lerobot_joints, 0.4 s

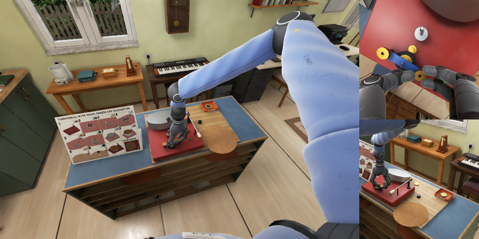R joints 100 22 -126 111 -57 -2 -135, 660 -68 952, 0 0 -100, 65 -76 0, 13, tips 0 -20 158, 15 16 160, -15 15 160. Torso joints 870. Base. Head -7 46. Camera 138 -15 1687, 69 -8 -72, -12 -99 0
{"j1.pos": 100.0, "j2.pos": 22.1, "j3.pos": -125.7, "j4.pos": 110.8, "j5.pos": -57.2, "j6.pos": -2.3, "j7.pos": -135.1, "grip.pos": 9, "thumb_x.pos": 0.0, "thumb_y.pos": -20.2, "thumb_z.pos": 158.3, "index_x.pos": 15.2, "index_y.pos": 16.2, "index_z.pos": 159.8, "middle_x.pos": -15.2, "middle_y.pos": 15.3, "middle_z.pos": 160.1, "t1.pos": 869.9, "forward.pos": 0.0, "left.pos": 0.0, "turn_left.pos": 0.0, "pan.pos": -6.8, "tilt.pos": 45.8}

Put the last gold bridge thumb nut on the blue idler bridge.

{"j1.pos": 96.5, "j2.pos": 23.8, "j3.pos": -120.6, "j4.pos": 110.1, "j5.pos": -62.3, "j6.pos": -4.1, "j7.pos": -89.2, "grip.pos": 0, "thumb_x.pos": 0.0, "thumb_y.pos": -14.9, "thumb_z.pos": 156.3, "index_x.pos": 15.2, "index_y.pos": 10.2, "index_z.pos": 156.9, "middle_x.pos": -15.2, "middle_y.pos": 10.5, "middle_z.pos": 158.1, "t1.pos": 869.2, "forward.pos": 0.1, "left.pos": -0.1, "turn_left.pos": 0.0, "pan.pos": -6.7, "tilt.pos": 45.8}
